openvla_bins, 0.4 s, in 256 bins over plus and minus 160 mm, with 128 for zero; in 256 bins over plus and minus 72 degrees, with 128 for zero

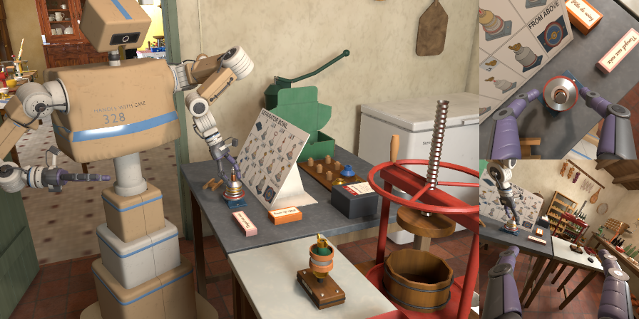R -387 50 1114, 99 1 13, 13 -7 -99, 126, tips 0 -74 146, 0 74 147. L -21 72 1455, 44 88 16, -38 34 -86, 66, tips 0 42 146, 0 -41 147. Base. Camera 1492, -3 -93 -36

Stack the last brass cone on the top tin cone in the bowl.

128 128 128 128 128 128 255 128 128 128 128 128 128 162 72 104 126 148 130 135 128 128 128 128 128 128 128 128 128
